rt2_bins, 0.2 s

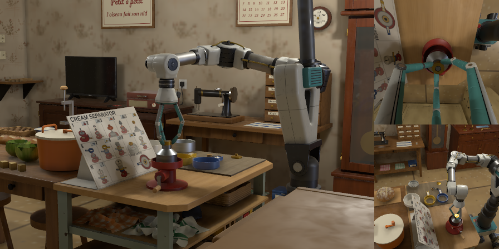R 489 161 175, 0 1 -100, -89 46 0, 29, tips 0 -17 199, 21 7 199, -21 11 199. Base. Camera -628 1770 526, 53 -83 -14, -84 -54 1

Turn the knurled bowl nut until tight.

0 128 129 128 127 128 167 209 128 126 128 130 129 128 126 129 128 128 128 128
